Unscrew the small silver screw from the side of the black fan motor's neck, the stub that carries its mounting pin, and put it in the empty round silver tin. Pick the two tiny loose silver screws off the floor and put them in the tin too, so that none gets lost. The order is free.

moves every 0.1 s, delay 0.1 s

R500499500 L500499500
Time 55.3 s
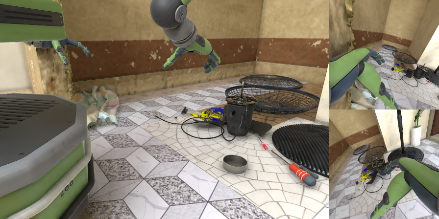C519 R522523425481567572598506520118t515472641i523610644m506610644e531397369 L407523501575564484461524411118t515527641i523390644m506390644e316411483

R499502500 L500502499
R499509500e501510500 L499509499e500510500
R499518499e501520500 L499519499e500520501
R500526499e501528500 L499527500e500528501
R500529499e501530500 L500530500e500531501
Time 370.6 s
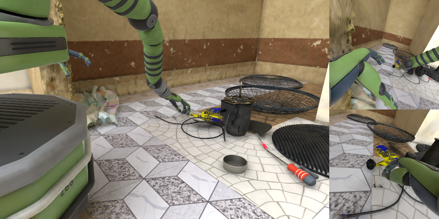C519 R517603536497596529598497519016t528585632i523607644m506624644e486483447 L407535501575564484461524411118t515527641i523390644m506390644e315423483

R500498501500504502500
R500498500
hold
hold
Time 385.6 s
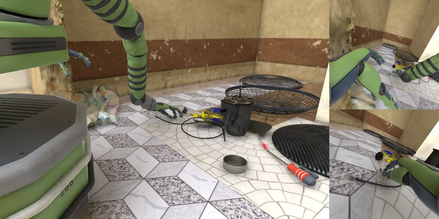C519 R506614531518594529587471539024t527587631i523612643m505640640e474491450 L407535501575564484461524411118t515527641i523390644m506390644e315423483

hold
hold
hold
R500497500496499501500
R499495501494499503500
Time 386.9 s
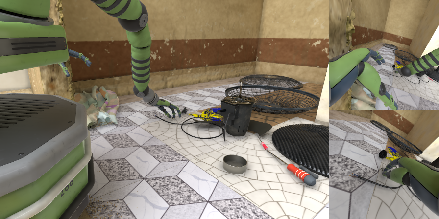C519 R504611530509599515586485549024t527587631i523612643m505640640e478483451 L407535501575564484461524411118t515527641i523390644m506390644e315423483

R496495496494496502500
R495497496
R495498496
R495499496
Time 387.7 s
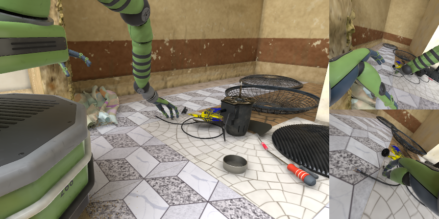C519 R501610527506600508583491555024t527587631i523612643m505640640e480479452 L407535501575564484461524411118t515527641i523390644m506390644e315423483

R496498495
R497498494
R498499494
R498499494
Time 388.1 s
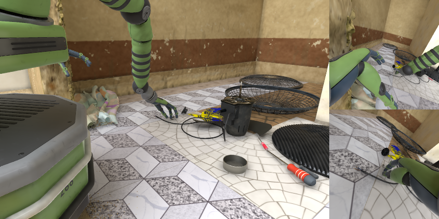C519 R500610526506600508583491555024t527587631i523612643m505640640e480478452 L407535501575564484461524411118t515527641i523390644m506390644e315423483

R499499494
R499499494
R499499493
R499499493
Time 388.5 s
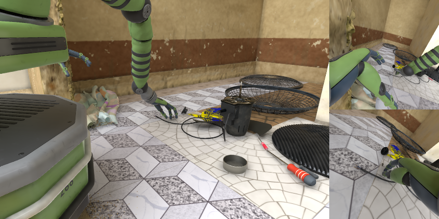C519 R500610524506600508583491554024t527587631i523612643m505640640e481476452 L407535501575564484461524411118t515527641i523390644m506390644e315423483

R500499495
R500499496
R500497498
R501494499501500499500
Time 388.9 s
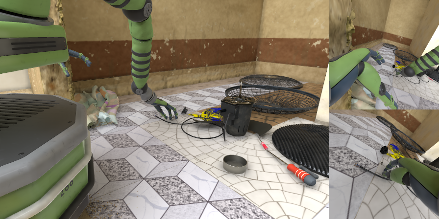C519 R499610522506600508583491554024t527587631i523612643m505640640e482476452 L407535501575564484461524411118t515527641i523390644m506390644e315423483

R502492501502500497500
R503492502504500493500
R505496503507501488500
R506500503509500483500
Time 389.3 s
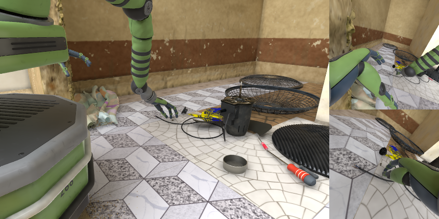C519 R500608522508599509583488554024t527587631i523612643m505640640e482474453 L407535501575564484461524411118t515527641i523390644m506390644e315423483

R508504504511500480500
R508506504511500479500
R507505504510500482500
R505504503508500486500
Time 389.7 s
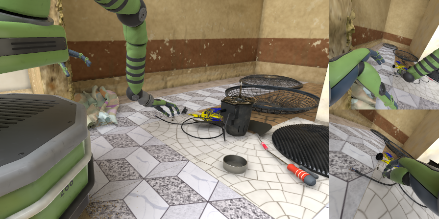C519 R503608523524596517580471552024t527587631i523612643m505640641e476481453 L407535501575564484461524411118t515527641i523390644m506390644e315423483

hold
hold
hold
hold
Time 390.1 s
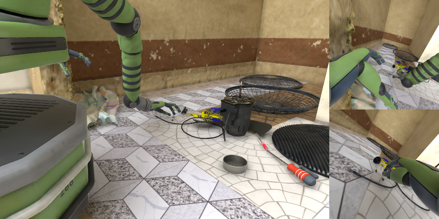C519 R505609525537590524575456549024t527587631i523612643m505640641e471488452 L407535501575564484461524411118t515527641i523390644m506390644e315423483

hold
Rt497484509i500489502m501485505
Ri500489501m501480507
Ri500490501m501480506
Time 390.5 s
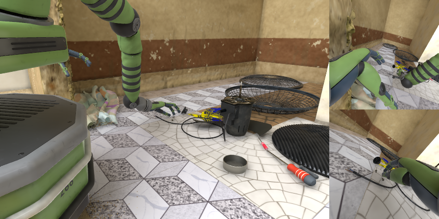C519 R505610525538589525574455549024t527584633i523610644m506637642e471488452 L407535501575564484461524411118t515527641i523390644m506390644e315423483

Ri500493499m500479504
Rm500481503
Rm500484501
Ri500499500m500489499
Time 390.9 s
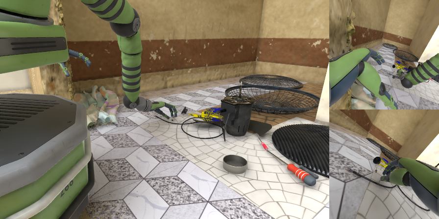C519 R505610525538589525574455549015t524571640i523597644m506605649e471488452 L407535501575564484461524411118t515527641i523390644m506390644e315423483

Rm500493498
Rt500499500m500494498
Rt500498500m500494497
Rm500494497
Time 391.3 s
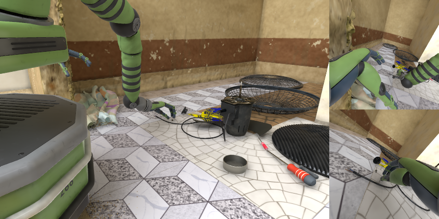C519 R506610525538589525574455549011t524570640i523596644m506595647e471488452 L407535501575564484461524411118t515527641i523390644m506390644e315423483

Rm500495497
hold
hold
R502498501499500502500
R505496503497499504500
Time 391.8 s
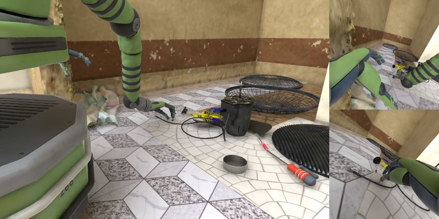C519 R506610525538589525574455549009t524569640i523596644m506589644e471488452 L407535501575564484461524411118t515527641i523390644m506390644e315423483

R510493506494497508500
R515490509490495512500
R518488511488493515500
R521486513487493518500
